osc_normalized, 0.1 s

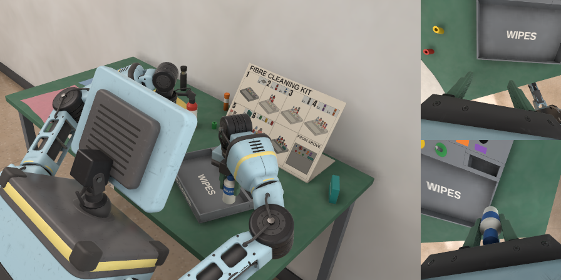R 556 -68 123, 0 0 -100, 17 -99 1, 37. L 556 215 164, 0 0 -100, -52 -85 0, 77. Base. Camera -187 -651 920, 61 56 -56, 70 -71 6

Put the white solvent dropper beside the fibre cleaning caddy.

[0.030, 0.077, -0.002, 0.014, 0.001, 0.022, 0.51, 0.059, 0.016, 0.015, -0.004, -0.002, -0.052, -0.39, 0.000, 0.000, 0.000]
